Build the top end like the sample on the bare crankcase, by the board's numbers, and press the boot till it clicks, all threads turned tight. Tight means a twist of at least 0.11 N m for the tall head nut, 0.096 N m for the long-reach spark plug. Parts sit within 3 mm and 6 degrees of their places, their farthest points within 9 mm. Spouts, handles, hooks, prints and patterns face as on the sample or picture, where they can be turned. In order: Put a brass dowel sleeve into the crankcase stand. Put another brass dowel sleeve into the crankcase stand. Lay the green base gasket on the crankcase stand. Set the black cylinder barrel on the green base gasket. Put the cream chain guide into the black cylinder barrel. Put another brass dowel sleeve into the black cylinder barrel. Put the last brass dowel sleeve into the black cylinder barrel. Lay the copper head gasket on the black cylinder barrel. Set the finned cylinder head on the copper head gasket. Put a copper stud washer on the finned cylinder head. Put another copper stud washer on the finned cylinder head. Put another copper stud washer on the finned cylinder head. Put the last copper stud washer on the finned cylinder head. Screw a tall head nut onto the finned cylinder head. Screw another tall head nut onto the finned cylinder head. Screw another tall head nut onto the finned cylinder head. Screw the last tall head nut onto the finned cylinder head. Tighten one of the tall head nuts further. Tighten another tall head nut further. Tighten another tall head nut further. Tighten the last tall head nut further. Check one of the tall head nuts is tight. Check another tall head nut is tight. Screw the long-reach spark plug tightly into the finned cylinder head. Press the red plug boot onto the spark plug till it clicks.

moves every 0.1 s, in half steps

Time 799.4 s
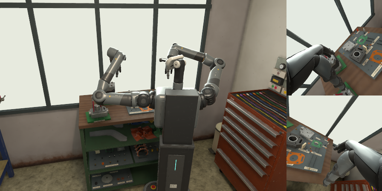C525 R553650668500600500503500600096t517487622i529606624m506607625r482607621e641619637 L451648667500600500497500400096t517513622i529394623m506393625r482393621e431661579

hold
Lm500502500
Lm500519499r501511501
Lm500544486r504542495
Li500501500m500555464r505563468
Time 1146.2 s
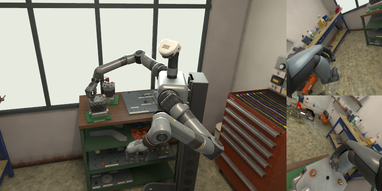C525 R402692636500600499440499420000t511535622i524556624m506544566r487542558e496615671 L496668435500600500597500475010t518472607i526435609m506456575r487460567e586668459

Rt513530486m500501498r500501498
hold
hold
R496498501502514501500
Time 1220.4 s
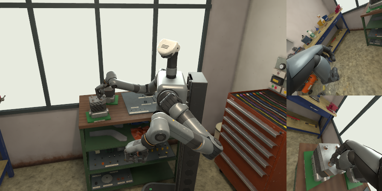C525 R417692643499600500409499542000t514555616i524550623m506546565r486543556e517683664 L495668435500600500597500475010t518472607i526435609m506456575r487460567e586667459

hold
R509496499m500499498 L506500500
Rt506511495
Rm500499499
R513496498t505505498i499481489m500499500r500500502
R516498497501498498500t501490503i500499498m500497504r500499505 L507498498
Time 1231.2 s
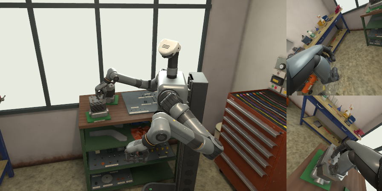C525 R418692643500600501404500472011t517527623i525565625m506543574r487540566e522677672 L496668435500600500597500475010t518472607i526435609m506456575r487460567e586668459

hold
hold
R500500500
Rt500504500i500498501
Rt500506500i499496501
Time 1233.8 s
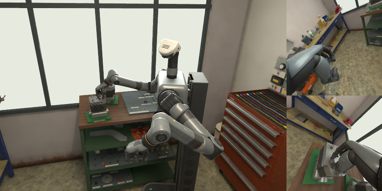C525 R418692642500600500400500506000t512536623i524557624m506545564r487542557e522680669 L496668435500600500597500475010t518472607i526435609m506456575r487460567e586668459

R501498504500526500500t512530486r500501499
R501498504500526500500
R501498504500528500500 L501498503
R502498505500528500500
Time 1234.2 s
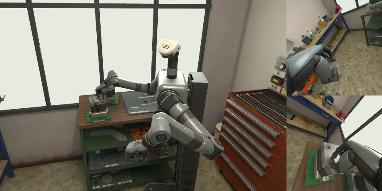C525 R418692643500600500403500525000t511536622i524557624m506545564r486543556e520681667 L496668435500600500597500475010t518472607i526435609m506456575r487460567e586668459

R503498503502526501500
R502498501502518501500
R501498490500510500500t512525488i498473484
R505498485499508497500t503512494i498475485 L504502493
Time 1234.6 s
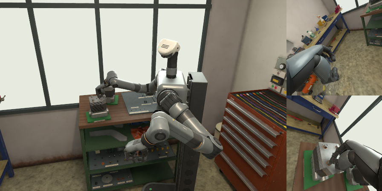C525 R418693645499600500408499538000t517553617i524552622m506545564r486543556e519682666 L495668436500600500597500475010t518472607i526435609m506456575r487460567e586668459

R507496486500506500500i498476486
R506496487500506500500
R508496490500508500500
R508498488498514499500t505511495
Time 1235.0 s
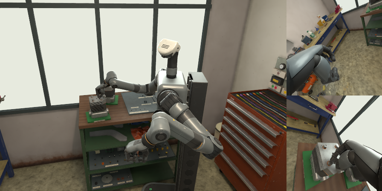C525 R418692644499600501411499545000t515554616i524551623m506545564r486543556e517683665 L496668436500600500597500475010t518472607i526435609m506456575r487460567e586668460

R508498488498520499500i498476486
R508498488500514500500
R508498490t503487507i501506502m500499511r500497511
Rt503490505i500499500r500497510
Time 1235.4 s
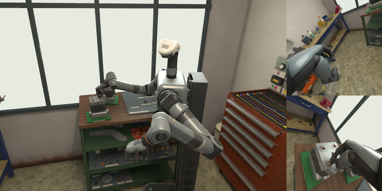C525 R418692644499600501415499553000t516554618i524553623m506544568r487540561e516683663 L496668435500600500597500475010t518472607i526435609m506456575r487460567e586668460

R503498497500500500500t504502500i499488494m500499507r500499506
Rt503511492i498477487m500500498r500501498
Rt503513490i498476486m500500497r500500497
Rt502513490i498478487m500500497r500500497
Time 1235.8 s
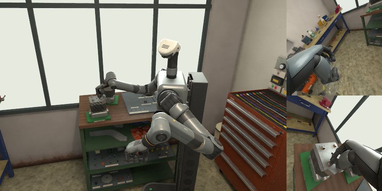C525 R417692644499600501415499553000t515555616i524550622m506544570r487541562e516683663 L496668435500600500597500475010t518472607i526435609m506456575r487460567e586668460

Rt503511492i498480489m500500497r500500497
R510496491t503509493i499483490m500500498
R513496486t501498498i500493497m500499500r500500501
R517496482499498497500t500481504i501509504m500500502r500500505
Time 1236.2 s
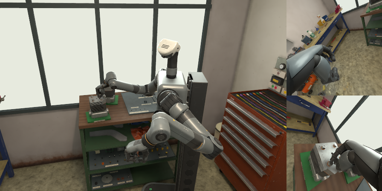C525 R418692644499600501415498553000t513554615i524551623m506545569r487541560e516683663 L496668435500600500597500475010t518472607i526435609m506456575r487460567e586668460

Rt498472505i501517505m500498505r500500506
R511500487t499474505i501516504r500500505
Rt502476506i501510501m500499504
Rt502492503i500502500
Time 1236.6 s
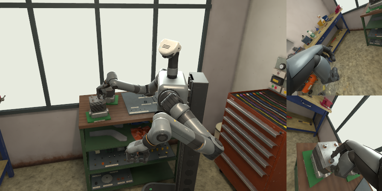C525 R420692642499600500415499553015t513525621i525569627m506543574r487540567e516684663 L497668435500600500597500475010t518472607i526435609m506456575r487460567e586668460

Rt502499502i500498499
R499500502t502502501i500498499
hold
Rt501502501i500499499
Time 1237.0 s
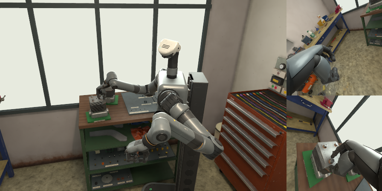C525 R420692642500600500415500553013t515526622i525566626m506543575r487541567e516684663 L496668435500600500597500475010t518472607i526435609m506456575r487460567e586668460

hold
Rt501501501
Rt501501501i500499499
hold
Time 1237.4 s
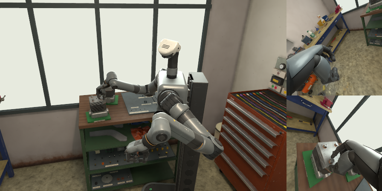C525 R419692642500600500415500553011t516527624i525565625m506543575r487541567e516684663 L496668435500600500597500475010t518472607i526435609m506456575r487460567e586668460

R500500500500476500500
R498500499500444500500
R497500501500430500500
R497500501500432500500
